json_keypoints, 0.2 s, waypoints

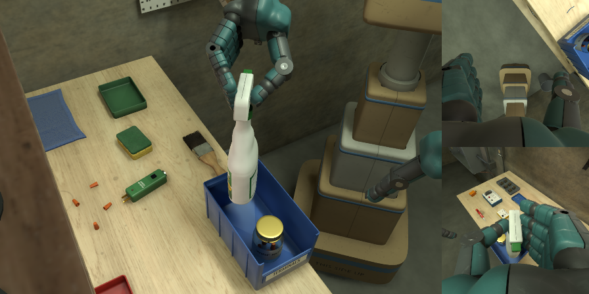R 660 -370 405, 85 4 -52, 5 -100 0, 17, tips 0 -24 179, 43 19 183, 14 19 183, -14 19 183, -43 19 183. L 683 -8 239, 0 0 -100, 1 -100 0, 156, tips 0 97 180, 43 -93 183, 14 -93 183, -14 -93 183, -43 -93 183. Camera 1216 -249 865, -66 -19 -73, -28 96 0
{"right": {"points": [558.1, -375.3, 468.2, 659.1, -351.4, 405.2, 661.1, -388.7, 405.4], "thumb": [0.0, -24.0, 178.8], "index": [42.7, 19.1, 183.0], "middle": [14.2, 19.1, 183.0], "ring": [-14.2, 19.1, 183.0], "little": [-42.7, 19.0, 182.9]}, "left": {"points": [683.1, -8.5, 359.4, 683.7, -96.5, 239.3, 682.8, 79.9, 239.6], "thumb": [0.0, 96.6, 180.2], "index": [42.7, -93.4, 183.4], "middle": [14.2, -93.4, 183.4], "ring": [-14.2, -93.4, 183.4], "little": [-42.7, -93.4, 183.4]}}

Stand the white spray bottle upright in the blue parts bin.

{"right": {"points": [551.4, -360.3, 468.9, 652.2, -339.4, 406.2, 654.3, -361.6, 406.1], "thumb": [0.0, -0.9, 169.0], "index": [42.7, 8.6, 179.2], "middle": [14.2, 7.6, 178.5], "ring": [-14.2, 8.1, 179.2], "little": [-42.7, 8.5, 179.1]}, "left": {"points": [682.9, -8.6, 359.5, 683.6, -96.6, 239.4, 682.6, 79.8, 239.7]}}
